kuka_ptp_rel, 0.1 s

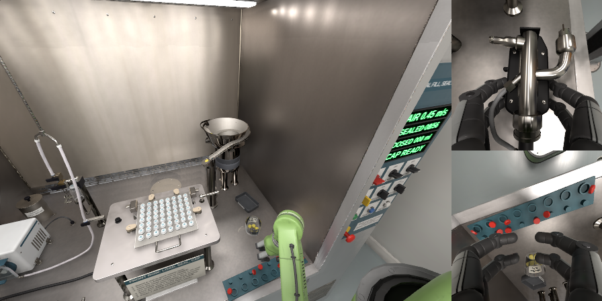R joints 25 -10 22 111 61 -146 -37, 420 -340 126, 20 -4 -98, 31 95 2, 24, tips 18 -20 130, 18 20 131, -18 20 130, -18 -20 130. L joints 39 35 21 19 62 -117 -2, 506 412 25, -1 -50 -87, -100 1 0, 61, tips 18 40 146, 18 -37 146, -18 -37 146, -18 40 146. Torso joints 750. Base. Head -21 31. Camera 118 -31 841, 80 -31 -52, -36 -93 0

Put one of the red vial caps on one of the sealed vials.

R: PTP_REL {A1 -0.46, A2 0.24, A3 0.27, A4 -0.61, A5 -0.11, A6 -0.57, A7 0.71}
R: GRIP(24.8)
L: GRIP(46.1)
